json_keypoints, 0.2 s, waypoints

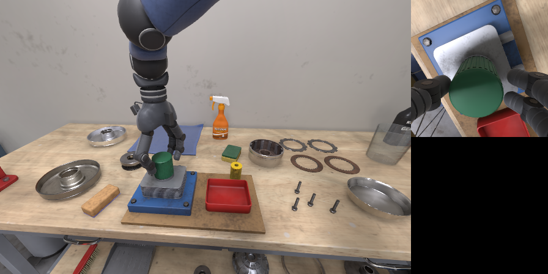R 534 162 143, 0 0 -100, 90 -45 -1, 64, tips 0 -45 177, 15 42 178, -15 42 178. Camera 146 5 432, 88 7 -47, 8 -100 0
{"arm": {"points": [534.8, 161.3, 262.8, 496.6, 180.5, 143.0, 572.0, 143.0, 142.6], "thumb": [0.0, -45.0, 176.7], "index": [15.2, 41.7, 177.7], "middle": [-15.2, 41.5, 177.6]}}

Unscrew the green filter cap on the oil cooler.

{"arm": {"points": [532.6, 162.8, 263.0, 505.8, 196.0, 143.0, 558.4, 128.8, 142.9], "thumb": [0.0, -45.2, 176.8], "index": [15.2, 42.8, 177.7], "middle": [-15.2, 43.2, 177.6]}}
